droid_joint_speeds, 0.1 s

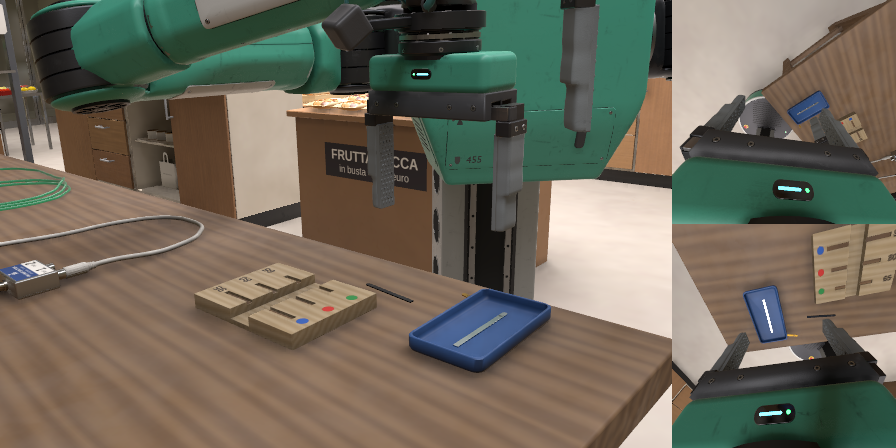R joints 91 45 -77 113 96 -102 113, 520 -193 963, 0 0 -100, -70 -71 0, 110. L joints 100 4 -77 68 -86 106 -114, 629 -63 1048, 0 0 -100, 0 -100 0, 110. Torso joints 522. Camera 1026 -278 1098, -96 0 -28, 1 100 -4

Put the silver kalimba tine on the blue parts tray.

done
